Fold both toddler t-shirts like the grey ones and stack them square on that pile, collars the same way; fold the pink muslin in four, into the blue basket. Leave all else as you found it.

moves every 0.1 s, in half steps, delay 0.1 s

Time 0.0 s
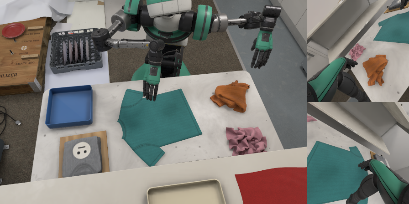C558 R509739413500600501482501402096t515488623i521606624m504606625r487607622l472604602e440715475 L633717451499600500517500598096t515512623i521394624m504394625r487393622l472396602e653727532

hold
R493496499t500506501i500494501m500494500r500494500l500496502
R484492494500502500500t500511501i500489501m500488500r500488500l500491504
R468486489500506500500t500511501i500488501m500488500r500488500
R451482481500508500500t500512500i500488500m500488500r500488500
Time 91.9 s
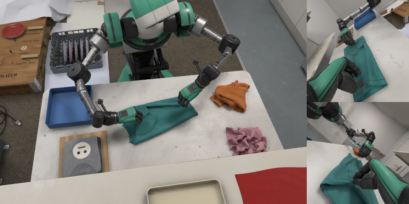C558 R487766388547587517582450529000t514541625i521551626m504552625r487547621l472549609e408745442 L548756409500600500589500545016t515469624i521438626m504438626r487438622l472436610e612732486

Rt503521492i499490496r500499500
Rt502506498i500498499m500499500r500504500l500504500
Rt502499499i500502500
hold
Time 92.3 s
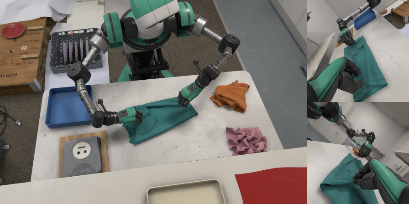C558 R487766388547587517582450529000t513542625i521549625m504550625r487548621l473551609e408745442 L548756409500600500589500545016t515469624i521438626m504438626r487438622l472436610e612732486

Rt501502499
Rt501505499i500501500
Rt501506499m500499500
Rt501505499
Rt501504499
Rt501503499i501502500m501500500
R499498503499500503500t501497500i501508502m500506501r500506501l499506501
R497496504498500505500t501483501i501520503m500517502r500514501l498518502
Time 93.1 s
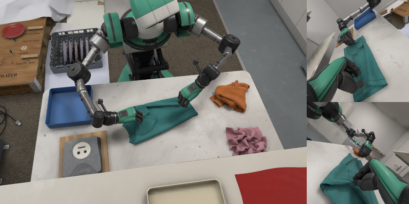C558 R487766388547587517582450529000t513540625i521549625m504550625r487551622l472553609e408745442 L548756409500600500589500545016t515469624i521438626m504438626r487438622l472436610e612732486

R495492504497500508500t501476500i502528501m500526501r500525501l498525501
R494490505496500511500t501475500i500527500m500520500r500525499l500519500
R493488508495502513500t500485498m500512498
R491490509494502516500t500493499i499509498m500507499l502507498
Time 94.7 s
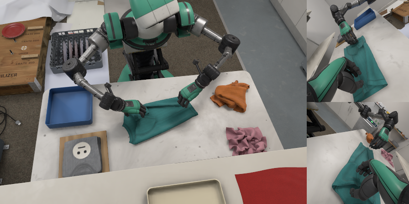C558 R482764394504600501595496530052t515513624i521581625m504580626r487581622l472583609e404736442 L548756409500600500589500545016t515469624i521438626m504438626r487438622l472436610e612732486

R501514502
R500514500e498496501
R500514500
R500512500
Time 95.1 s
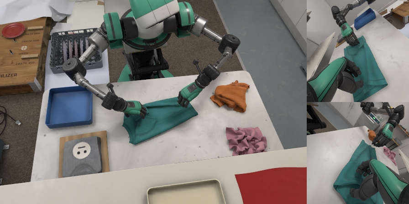C558 R482767394500600500595500530052t515513624i521581625m504580626r487581622l472583609e404736442 L548756409500600500589500545016t515469624i521438626m504438626r487438622l472436610e612732486

R500510500
R500506500
hold
hold
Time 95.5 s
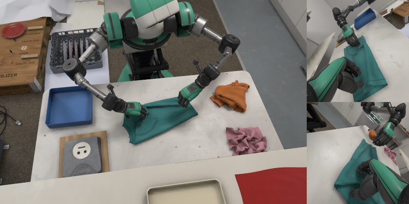C558 R482770394500600500596500530052t515513624i521581625m504580626r487581622l472583609e404736442 L548756409500600500589500545016t515469624i521438626m504438626r487438622l472436610e612732486

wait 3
R500502500
hold
hold
R499502503
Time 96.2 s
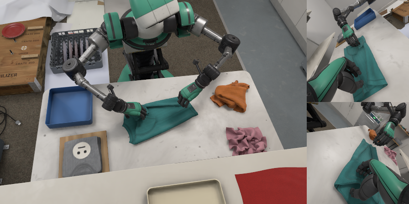C558 R482770394500600500596500530052t515513624i521581625m504580626r487581622l472583609e404736442 L548756409500600500589500545016t515469624i521438626m504438626r487438622l472436610e612732486

hold
R500502500
hold
R500502500
hold
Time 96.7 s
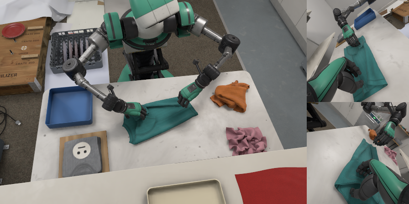C558 R482770394501600500596499530052t515513624i521581625m504580626r487581622l472583609e404737443 L548756409500600500589500545016t515469624i521438626m504438626r487438622l472436610e612732486

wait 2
R501500502t500502500i500499500m500499500r500496500l500496500
R504500503t500507500i500497500m500498500r500493500l500494500
Rt500503500i500498500m500498500r500498500l500497500
R505500502t500505500i500495500m500495500r500496500l500496500
R505500502i500495500m500495500
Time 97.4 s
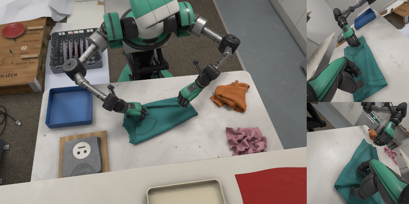C558 R483771394501600500596499530046t515518624i521579625m504578625r487576622l472578609e404737442 L548756409500600500589500545016t515469624i521438626m504438626r487438622l472436610e612732486

R505500502t500504500i500495500m500495500r500495500l500495500
Rt500504500i500495500m500496500
R503500501t500505500m500499500r500495500l500495500
R504500503t501517496i500491498m500495499r500495500l500496500
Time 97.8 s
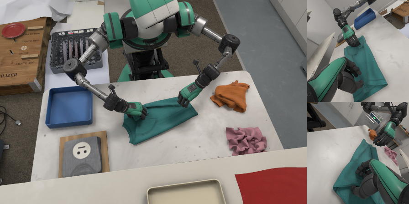C558 R484771394501600500596499530037t515521624i521573625m504573625r487573622l472574609e404737442 L548756409500600500589500545016t515469624i521438626m504438626r487438622l472436610e612732486

R505500502t502528491i500485496m500492498r500495500l500496500
R505500502t503529489i500483495m500490497r500496500l500496500
Rt502520492i500488497m500491498r500496500l500496500
R503500501t501510496i499491498m500493499r500495500l500495500
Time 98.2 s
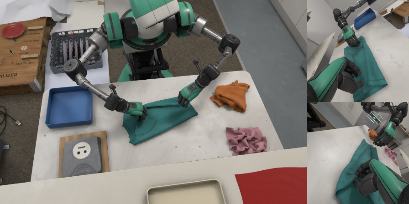C558 R485771395500600500596500530003t517545618i521560622m504565623r487567622l472569609e405737442 L548756409500600500589500545016t515469624i521438626m504438626r487438622l472436610e612732486

R505498502t501510497r500495500l500495500
R505498502t501511496i499489497m500495499r500495500l500495500
R505500502t502513495i500488497m500494499r500496500l500496500
Rt502514494i500487496r500496500l501497500
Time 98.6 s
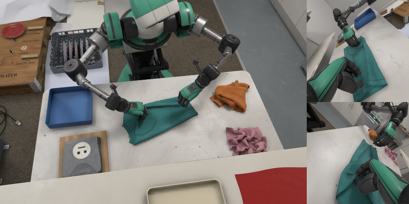C558 R486771395500600500595500530000t516546619i520560624m504561623r487561622l472563609e405737442 L548756409500600500589500545016t515469624i521438626m504438626r487438622l472436610e612732486

R503500501t502515493i500486495m500493498r500497500l501497500
R504498503t502516492i499485494m501492497r500497500l500497500
R505498502t502517492
Rr500498500
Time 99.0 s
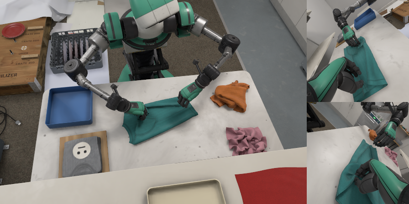C558 R486771395500600500595500530000t517546620i521560624m504559624r487557622l473559609e405737441 L548756409500600500589500545016t515469624i521438626m504438626r487438622l472436610e612732486

R503500501i500484494l500499500
Rm500492497
Ri500483494r500499500l500499500
Rt502518491
Rm500491497r500499500l500499500
Ri500483493r500499500
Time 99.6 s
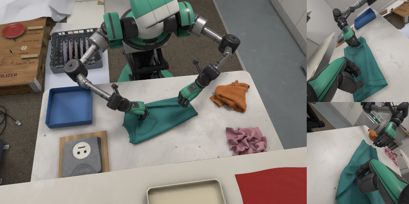C558 R487771395500600500595500530000t517546620i520560625m504559625r487555622l472557609e406737441 L548756409500600500589500545016t515469624i521438626m504438626r487438622l472436610e612732486

Rt502519491l500499500
Ri499482493m501491496r500499500
Rl500499500
Rt501519490r500499500l501499500
Ri499481493r500499500
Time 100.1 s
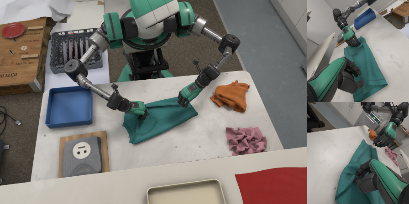C558 R487771395500600500595500530000t517546620i521560625m504556624r487554622l472556609e406737441 L548756409500600500589500545016t515469624i521438626m504438626r487438622l472436610e612732486

Rl500499500
R501502502m500493497l500499500
Rt502520490r500499500
Ri500481492m501493497l500499500
Ri500480492m501493497
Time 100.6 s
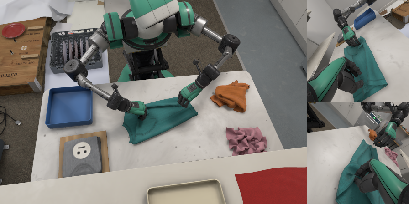C558 R487771396501600500596500530000t517546621i520560626m503555624r487552622l472554609e406737441 L548756409500600500589500545016t515469624i521438626m504438626r487438622l472436610e612732486

Rt502521490m501492497
Rr500499500
Rt500521489l500499500
hold
R499498498t500521489i496479492r500499500
R497494499
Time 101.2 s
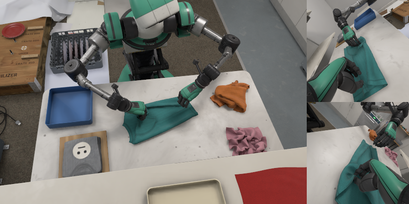C558 R487771396501600500596499530000t519547621i524560626m504553624r487551622l472553609e406737441 L548756409500600500589500545016t515469624i521438626m504438626r487438622l472436610e612732486

R498488496
R497482493499500503500t501522488i498478491m500493497l500499500
R498480490499498503500r500499500
R501482488
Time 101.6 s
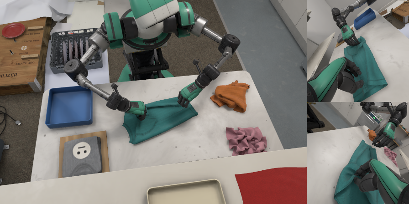C558 R487769394500600500596500530000t518546621i521560626m504553624r487550622l472553609e406737441 L548756409500600500589500545016t515469624i521438626m504438626r487438622l472436610e612732486

R505486482500498500500
R507488477500496500500
R509492476500496500500
R510494475500496500500
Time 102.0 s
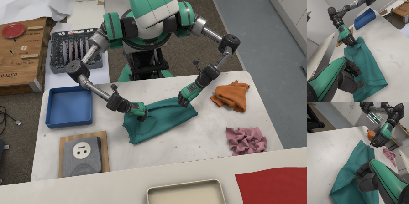C558 R487766391500600500595500532000t517546621i520560626m503552624r487550622l472552609e410736438 L548756409500600500589500545016t515469624i521438626m504438626r487438622l472436610e612732486

R510496475500496500500
R509498478498494501500
R509500476498494501500
R510500475500494500500
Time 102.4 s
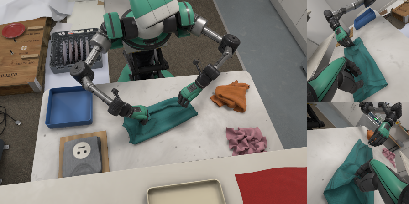C558 R490765385499600500594501535000t517546621i520560626m503552624r487550622l472552609e416735435 L548756409500600500589500545016t515469624i521438626m504438626r487438622l472436610e612732486

R509500478
R509500482498496501500
R507500486498496501500
R506500488
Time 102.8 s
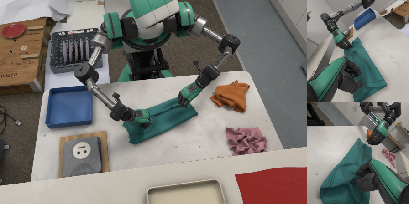C558 R492765380499600500592501538000t517546621i520560626m503552624r487550622l472552609e422734432 L548756409500600500589500545016t515469624i521438626m504438626r487438622l472436610e612732486

R504500494500498500500
hold
hold
hold
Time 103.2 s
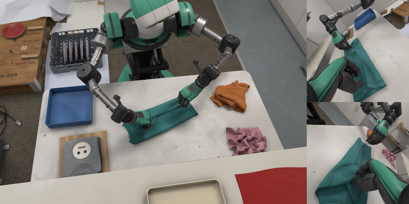C558 R492765379499600500592501540000t517546621i520560626m503552624r487550622l472552609e425734431 L548756409500600500589500545016t515469624i521438626m504438626r487438622l472436610e612732486

hold
R499500503
R497500504
R497502508
R494504512501500497500
R494504512
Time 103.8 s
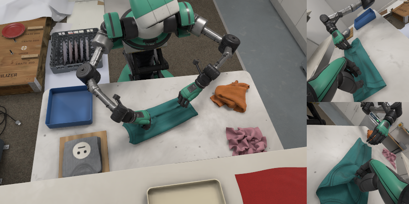C558 R492766380499600500592501540000t517546621i520560626m503552624r487550622l472552609e424734432 L548756409500600500589500545016t515469624i521438626m504438626r487438622l472436610e612732486

R494502512
R496502511500502500500
Re488496503
R499500503
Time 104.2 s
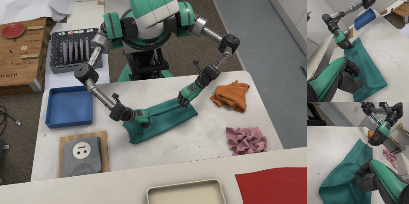C558 R491767382500600500592500539000t517546621i520560626m503552624r487550622l472552609e421735433 L548756409500600500589500545016t515469624i521438626m504438626r487438622l472436610e612732486

hold
hold
hold
Rt502522488
Rt500511495i500487495m501501499r500507501l499506501
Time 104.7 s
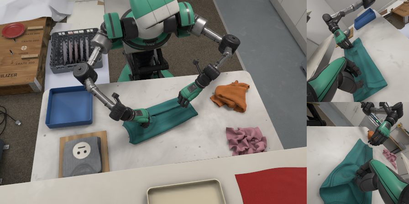C558 R491767382500600500592500539000t517546621i520560626m503552624r487550622l472552609e420735433 L548756409500600500589500545016t515469624i521438626m504438626r487438622l472436610e612732486

Rt499488502i501504499m501512501r500516501l498516502
Rt498472503i501514499m501518501r500527501l500524500
Rt498469503i500517499m501522501r501519500l501518500
Ri500515500r501510499
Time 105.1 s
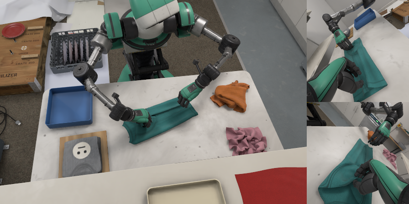C558 R491767382500600500592500539021t516531624i521567625m504566625r487570623l471570610e420735433 L548756409500600500589500545016t515469624i521438626m504438626r487438622l472436610e612732486

Rt499491500i500506500m500508500r500504499l501506499
Rt500498500r500503499
Rt500501500
hold
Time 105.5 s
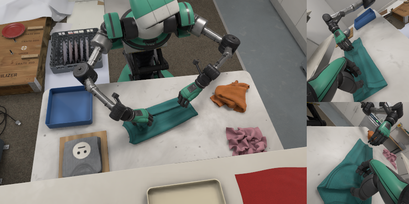C558 R491767382500600500592500539046t515516624i521577625m504577625r488577622l472579609e420735433 L548756409500600500589500545016t515469624i521438626m504438626r487438622l472436610e612732486

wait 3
R498498501
hold
R498498501
R497498499
R497498499
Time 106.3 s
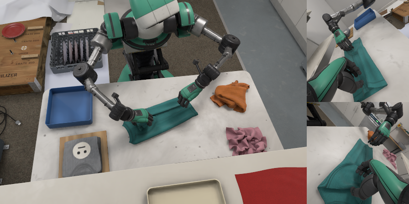C558 R491767382500600500592500539045t515517624i521577625m504577625r488577622l472579609e420735433 L548756409500600500589500545016t515469624i521438626m504438626r487438622l472436610e612732486

R497498499500498500500
R496498500
R496496500
hold
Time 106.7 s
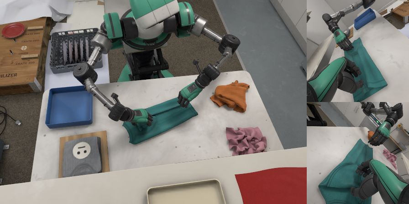C558 R490766382500600500592500540045t515517624i521577625m504577625r488577622l472579609e420734433 L548756409500600500589500545016t515469624i521438626m504438626r487438622l472436610e612732486

R497496499
R495492498
R494488496
R494486496
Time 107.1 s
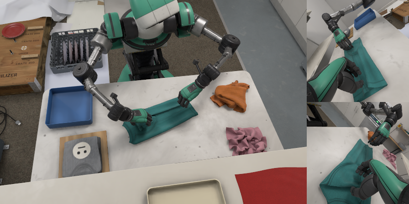C558 R489765382500600500592500540045t515517624i521577625m504577625r488577622l472579609e420734433 L548756409500600500589500545016t515469624i521438626m504438626r487438622l472436610e612732486

R493486494
R493486494
R495486494
R496486491
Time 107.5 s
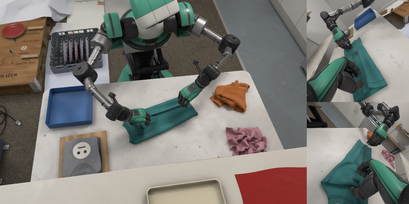C558 R488763380500600500592500540045t515517624i521577625m504577625r488577622l472579609e420733433 L548756409500600500589500545016t515469624i521438626m504438626r487438622l472436610e612732486

R495486489
R496486486498498501500
R497486484
R500488480500498500500
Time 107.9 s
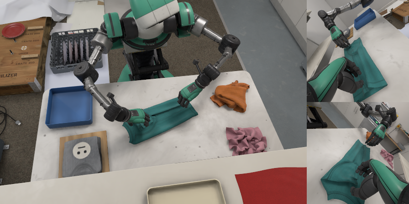C558 R487760378500600500591500540045t515517624i521577625m504577625r488577622l472579609e422731432 L548756409500600500589500545016t515469624i521438626m504438626r487438622l472436610e612732486

R500488478
R499488474500498500500
R499486474
R499488474500498500500
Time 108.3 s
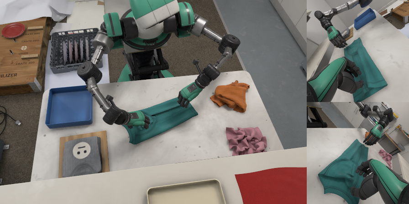C558 R487757373500600500591500542045t515517624i521577625m504577625r488577622l472579609e428728430 L548756409500600500589500545016t515469624i521438626m504438626r487438622l472436610e612732486

R501490475
R500494482498498501500
R501494488
R500496496
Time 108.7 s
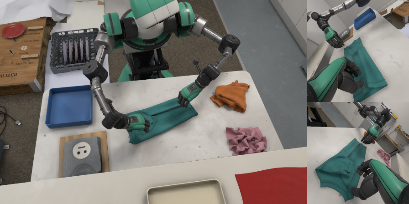C558 R487755368500600500590500543045t515517624i521577625m504577625r488577622l472579609e436724428 L548756409500600500589500545016t515469624i521438626m504438626r487438622l472436610e612732486

hold
hold
R499500498t500501500i500499500r500498500l500498500 L487498500t500505500i500495500m500495500r500495500l500495500
R501500497500502500500t500506500i500497500m500499500 L471498496t500511500i500489500m500489500r500491500l501491500
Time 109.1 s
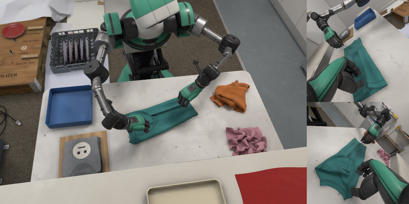C558 R487755367500600500590500543045t515517624i521577625m504577625r488577622l472579609e437724428 L548756409500600500589500545016t515469624i521438626m504438626r487438622l472436610e612732486

R500498496t500502500i500498500m500498500 L450498493t500511500i500489500m500489500r500491500l501490500
R499498494500504500500t500504500i500498500m500499500r500499500 L433498490t500508500r500492500l500492500
R501500493500504500500t500499500m500498500 L422496489500498500500
R501500493500504500500 L416496487e458490458
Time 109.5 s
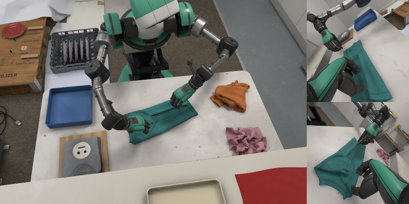C558 R487755366500600500591500542040t515520624i521575625m504576625r488576622l472577609e438723428 L538756408500600500590500545038t515479624i521427626m504427626r487428622l473425610e608732481

R501500493500504500500 L414496487e456488459
R501500493500504500500 L417496488498498501500e455490461
R501502493500504500500 L423498488
R501500493500504500500 L428496488
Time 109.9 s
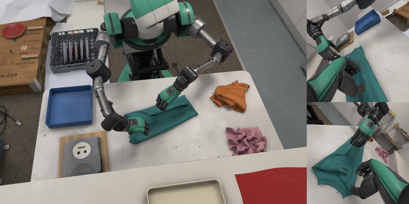C558 R487755364500600500592500539040t515520624i521574625m504574625r488575622l472577609e440722428 L520756404500600501589500546040t515481624i521426626m504426626r487425622l472423610e598730471

R501502493500504500500 L430498489
R502502495500504500500 L433498490500498500500
R500502496500504500500 L437498488
R500502496498504501500 L441498488498498501500
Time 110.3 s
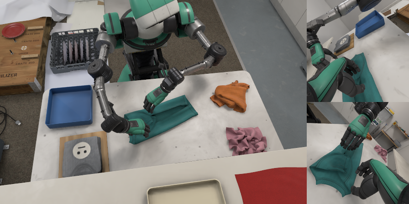C558 R487756363500600500593500536040t515520624i521574625m504574625r488575622l472577609e442722428 L505755401500600501588500547040t515481624i521426626m504426626r487425622l472423610e587729464

R500502496498506501500 L446498488
R500504496 L449498491e459486484
R500504496500504500500 L452500492499498498500
R502504495500504500500 L455498490
